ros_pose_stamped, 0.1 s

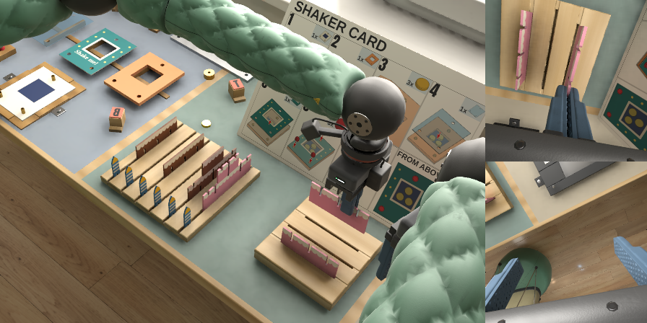R 633 -577 283, 0 0 -100, 0 -100 0, 110. L 784 -342 120, 0 -2 -100, 98 22 0, 2. Camera 223 -719 903, 45 52 -73, 79 -61 5
right_pose: {position: {x: 0.6334, y: -0.5769, z: 0.2831}, orientation: {x: -1.000, y: 0.000, z: 0.001, w: 0.001}}
right_gripper: {position: 0.1100}
left_pose: {position: {x: 0.7842, y: -0.3418, z: 0.1203}, orientation: {x: 0.625, y: 0.781, z: -0.008, w: 0.008}}
left_gripper: {position: 0.0020}

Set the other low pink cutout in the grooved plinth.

right_pose: {position: {x: 0.6336, y: -0.5768, z: 0.2831}, orientation: {x: -1.000, y: 0.000, z: 0.000, w: 0.000}}
left_pose: {position: {x: 0.7841, y: -0.3414, z: 0.0966}, orientation: {x: 0.625, y: 0.780, z: -0.015, w: 0.019}}
left_gripper: {position: 0.0000}
